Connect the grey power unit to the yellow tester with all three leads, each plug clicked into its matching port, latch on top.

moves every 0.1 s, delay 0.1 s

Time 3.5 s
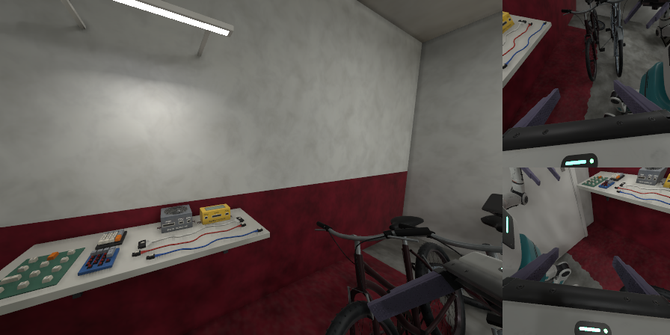C507 R546561297422561514537527589128e628582257 L422554287564565541566480428128e372575221 E487507

hold
B503500500
B511500499
B522500498
B533500497
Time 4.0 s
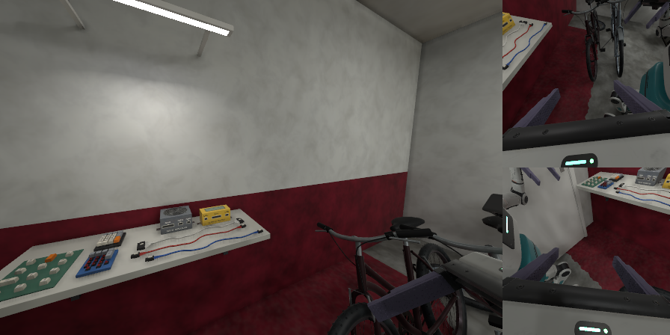C507 R546561297422561514537527589128e628582256 L422553287564565541566480428128e372575221 E487507

B542500497
B550500496
B557500495
B561499495
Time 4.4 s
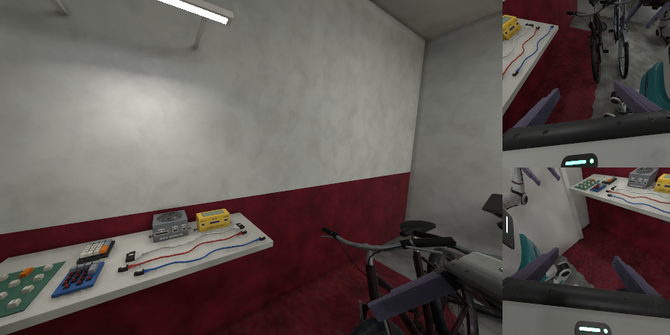C507 R546561297422561514537527589128e629582254 L422554287564565541566480428128e372575218 E487507

B564499495
B565500494
B564500494
B560500495
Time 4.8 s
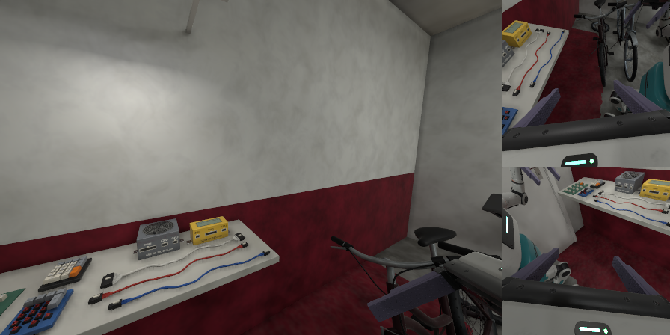C507 R546561297422561514537527589128e629582253 L422554287564565541566480428128e372575217 E487507

B555500496
B549500496
B542499496
B533499497
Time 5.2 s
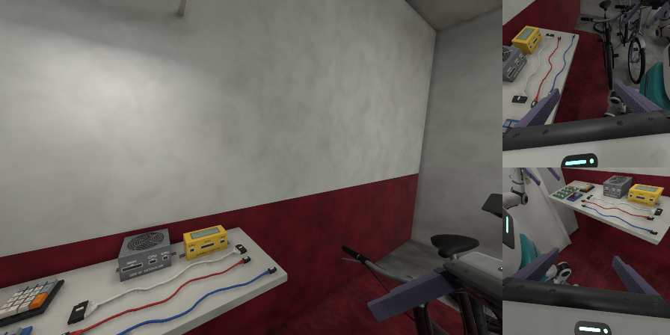C507 R546561297422561514537527589128e629582254 L422554287564565541566480428128e372575219 E487507

B522500498
B511501499
B507500504
B516500518
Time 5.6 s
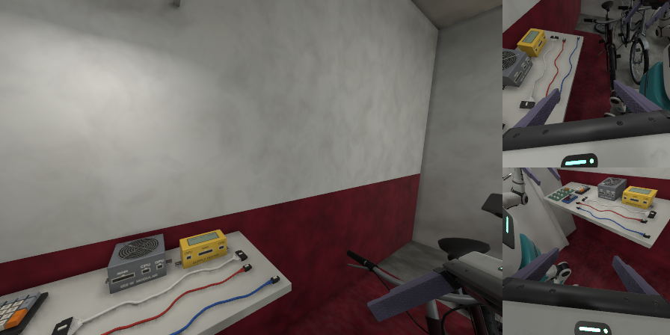C507 R546561297422561514537527589128e628582256 L422554287564565541566480428128e372575221 E487507

B531501535
R498501503 L498502502 B544502548
B550502554
B547502552
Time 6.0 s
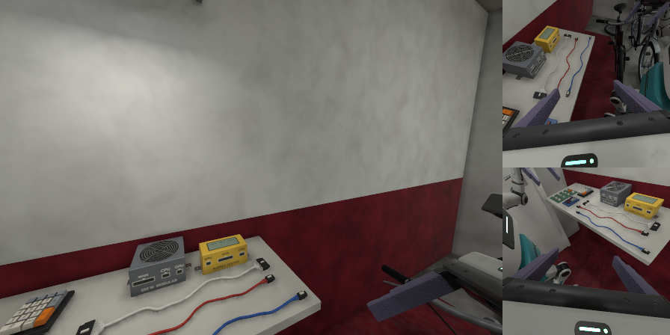C507 R546561297422561514537527589128e630582251 L421554287564565541566480428128e372575221 E487507

B538502541
B523501525
hold
R502499498
